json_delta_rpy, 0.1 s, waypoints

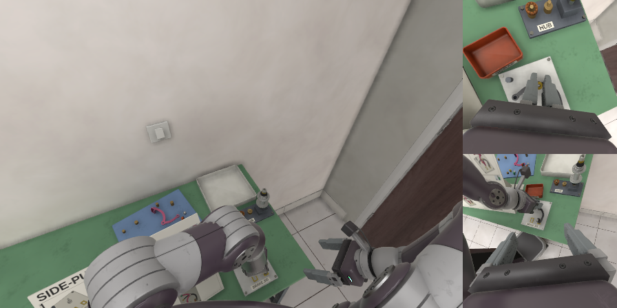R 266 -234 256, 36 55 -75, 79 -61 -7, 94. L 370 -69 56, 51 -4 -86, -7 -100 1, 14. Base. Camera 23 -1 889, 72 1 -70, 1 -100 0

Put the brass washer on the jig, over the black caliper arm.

{"right": {"position": {"x": 0.5, "y": 0.2, "z": -0.1}}, "left": {"position": {"x": 0.4, "y": 0.3, "z": -3.5}, "rotation": {"roll": 0.9, "pitch": 0.9, "yaw": 0.0}, "grip": 0.01}, "base": {"forward": 0.2, "left": -0.4, "turn_left": 0.0}}
